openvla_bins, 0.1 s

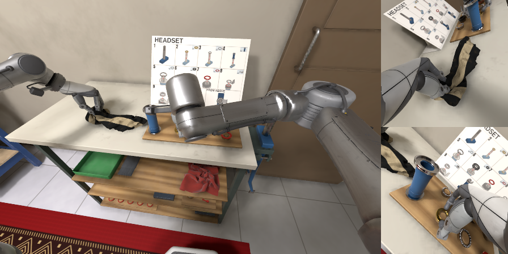R -39 7 539, 0 74 67, -8 -67 74, 20, tips 15 24 122, 18 73 124, 7 47 74, -11 45 66. L -402 -61 611, 0 74 67, -82 38 -42, 0, tips 18 -48 134, 28 -57 136, 7 -56 137, -11 -52 132. Base. Head 5 42. Camera 392, 0 -74 -67

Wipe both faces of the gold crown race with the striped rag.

128 128 128 128 128 128 12 128 129 128 128 128 128 128 128 127 128 128 127 128 128 128 128 128 128 1 128 128 128 128 128 128 128 128 128 128 128 128 128 128 128 128 128
